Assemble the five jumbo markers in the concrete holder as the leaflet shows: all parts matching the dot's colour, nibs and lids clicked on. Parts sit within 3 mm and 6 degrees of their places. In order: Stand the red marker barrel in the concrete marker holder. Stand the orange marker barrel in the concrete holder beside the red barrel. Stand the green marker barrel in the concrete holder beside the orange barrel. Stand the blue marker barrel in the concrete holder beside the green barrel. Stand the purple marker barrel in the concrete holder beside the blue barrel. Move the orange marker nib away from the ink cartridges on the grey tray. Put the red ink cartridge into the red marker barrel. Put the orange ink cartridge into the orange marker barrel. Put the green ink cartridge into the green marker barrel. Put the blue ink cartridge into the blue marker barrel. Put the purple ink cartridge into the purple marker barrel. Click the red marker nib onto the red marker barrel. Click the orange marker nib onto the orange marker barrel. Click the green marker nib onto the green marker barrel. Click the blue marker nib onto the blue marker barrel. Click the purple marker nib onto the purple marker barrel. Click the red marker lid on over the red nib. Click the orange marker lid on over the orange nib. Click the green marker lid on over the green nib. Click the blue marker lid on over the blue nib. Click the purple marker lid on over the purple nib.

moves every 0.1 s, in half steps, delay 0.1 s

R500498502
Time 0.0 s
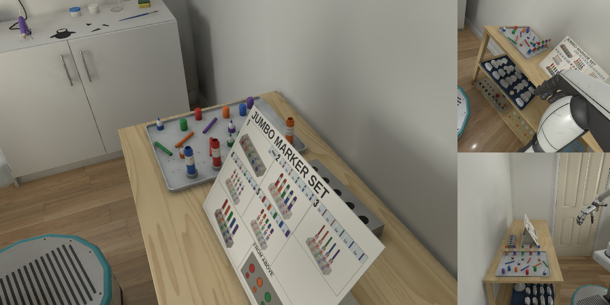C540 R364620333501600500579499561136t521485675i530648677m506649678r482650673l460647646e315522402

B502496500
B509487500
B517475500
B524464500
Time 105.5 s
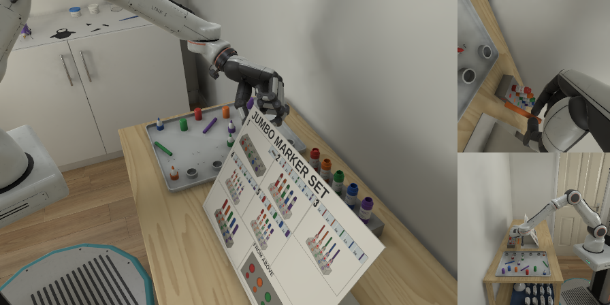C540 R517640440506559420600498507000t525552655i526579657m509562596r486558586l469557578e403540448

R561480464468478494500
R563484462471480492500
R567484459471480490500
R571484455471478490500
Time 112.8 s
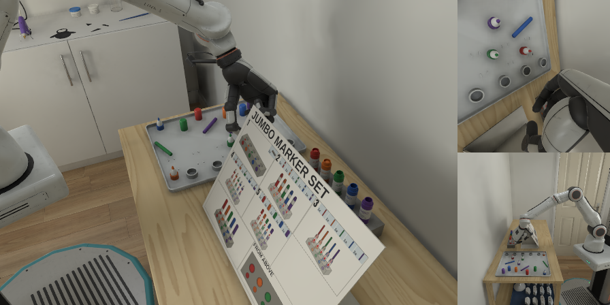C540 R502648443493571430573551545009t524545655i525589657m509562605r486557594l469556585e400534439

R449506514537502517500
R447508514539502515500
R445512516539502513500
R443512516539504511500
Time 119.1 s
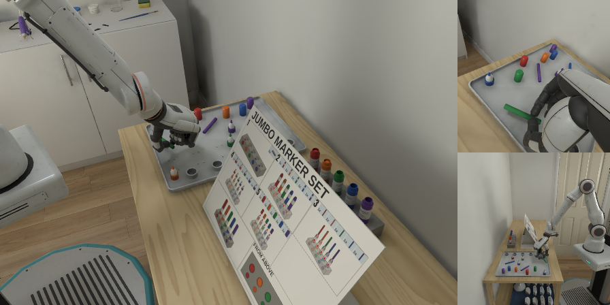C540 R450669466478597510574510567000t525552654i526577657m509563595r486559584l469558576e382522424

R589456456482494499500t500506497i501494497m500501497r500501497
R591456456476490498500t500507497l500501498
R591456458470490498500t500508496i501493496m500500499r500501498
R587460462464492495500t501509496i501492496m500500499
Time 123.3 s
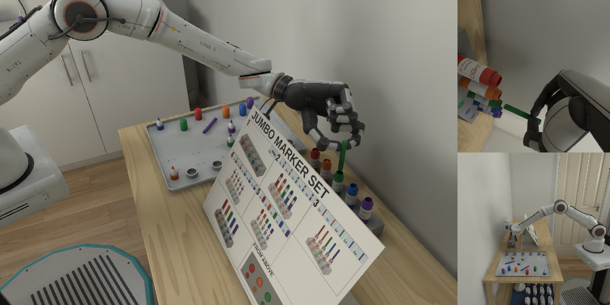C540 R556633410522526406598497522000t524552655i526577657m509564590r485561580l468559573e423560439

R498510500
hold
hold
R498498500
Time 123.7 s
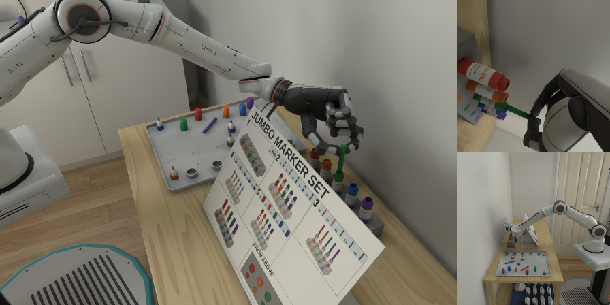C540 R556636410522526406598497522000t524552655i526577657m509564590r485561580l468559573e424562439

hold
R498502500t501505498m500500501l501499501
R498516500t501509496i501492496r500500501
R498532500t501511495i502490495r500499500
R498542500m500500499r500500499l501500500
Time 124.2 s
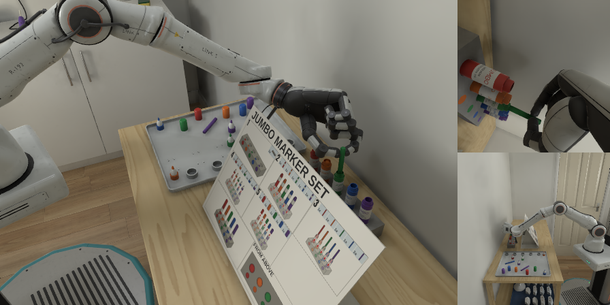C540 R556639410521526406598497522000t524552655i526577657m509564591r485561581l469559573e425563439

R498540500t501512494l500501499
R496536500
R496528500t501509496i501492496
R498516500t500503499i500497499l501499500
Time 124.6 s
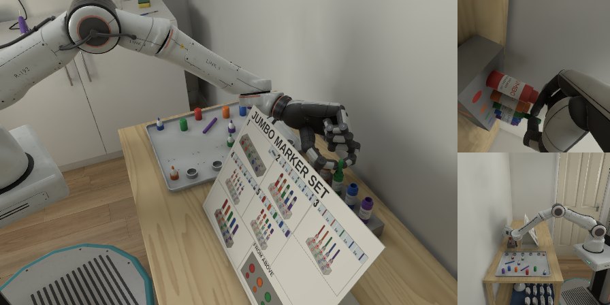C540 R556647410521526406598497521000t524553655i527577657m509564590r486561580l468559573e427568440

Rt500499500i500501500l501499501
Rt500498500
Rt500498500i500502500
Rt500497500i500503500
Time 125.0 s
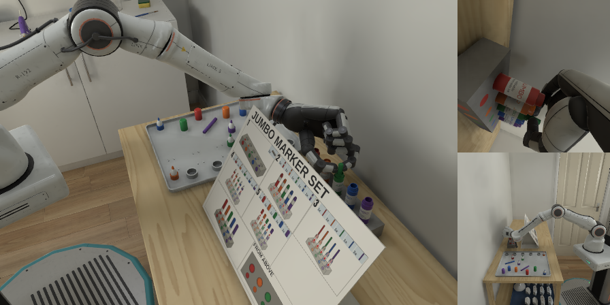C540 R556649410522526406598497522000t524551655i527578657m509564590r486561580l469558573e428569440

Rt500493500i499509500m500499507r500500504l501498505
Rt500494500i498509500m500499508r500499506l501499505
Rt500497500m500500508r500499504l500499504
Rm500500508r500496506l501497504
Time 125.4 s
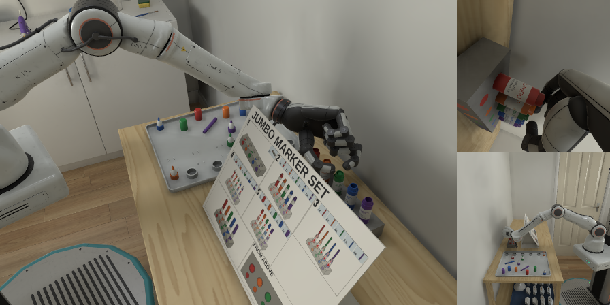C540 R556649410522526406598497522009t524545655i525587657m509563597r486560585l469557577e428569440

Rm500499507r500498506l501498505
Rr500499506
Rm499500502r500500503
Ri500499499m499500501r500500503l501501502
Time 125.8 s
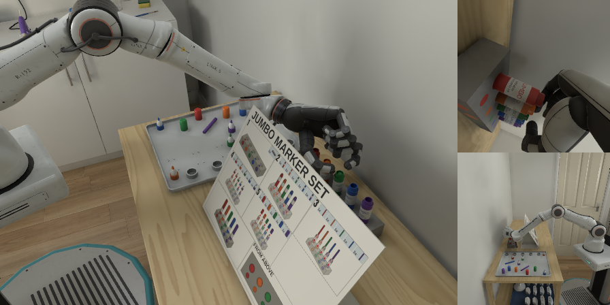C540 R556649410522526406598497522009t524545655i525589657m509562604r486558592l469555583e428569440

hold
Rm500500501r500500501
hold
R496496502
R493482508502502500500
R491470517508506501500
R484472533516512499500
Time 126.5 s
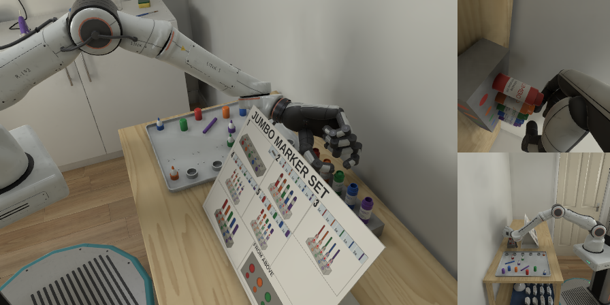C540 R556648410521527406598497521009t524545655i525588656m509562605r486557594l470556584e427568441

R474484548524516500500
R472494554530518500500
R474494552532520500500
R477496546532522498500
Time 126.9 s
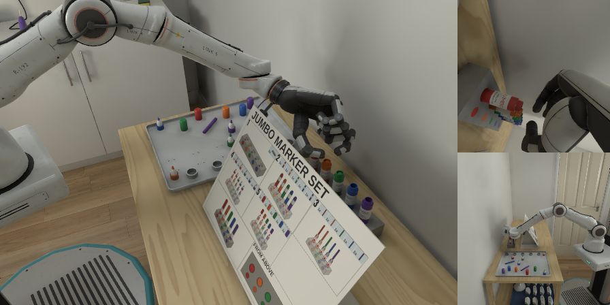C540 R551645420512542410599494510009t524545655i525588656m509562605r486557594l470556584e424565444

R477498544532522496500
R477498540532520496500
R477498540532520494500
R477500536533520492500
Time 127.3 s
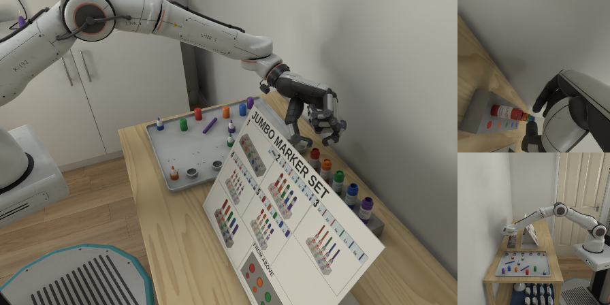C540 R545647431500563422599492493009t524545655i525588656m509562605r486557594l470556584e423564447

R477500536533520492500
R475498534533520490500
R475500536531518488500
R475502536531518486500
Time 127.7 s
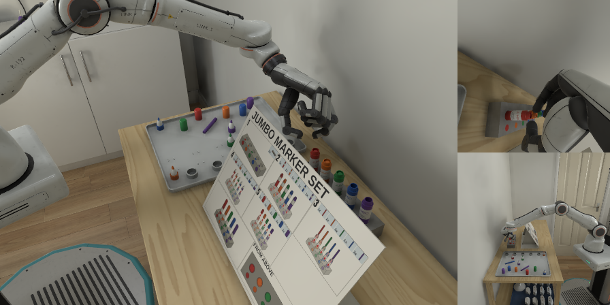C540 R540648440494580440597489476009t524545655i525588656m509562605r486557594l470556584e420560447

R475504536531518486500
R473504534529518486500
R471504536529518484500
R471506538527518484500
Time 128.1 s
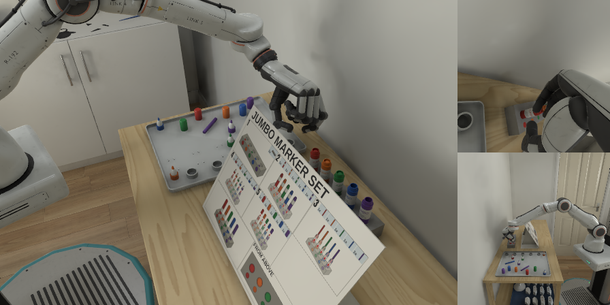C540 R535650449497592460591486461009t524545655i525588656m509562605r486557594l470556584e416554447

R469508540527518482500
R469510544528518480500
R467510546528518480500
R464512552526518478500
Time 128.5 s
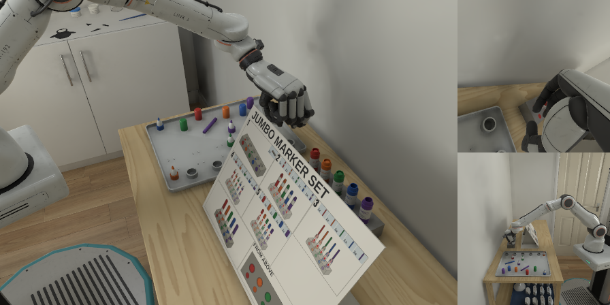C540 R530652459507598480582483446009t524545655i525588656m509562605r486557594l470556584e411548448

R460516557524516478500
R455522567517512483500
R452526579511508489500
R452532587504504494500
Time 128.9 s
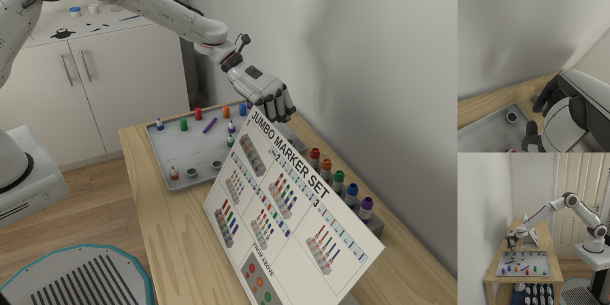C540 R522656473521598495572481434009t524545655i525588656m509562605r486557594l470556584e406544452

R454534583
R463530566
R473524546502500502500
R486514523
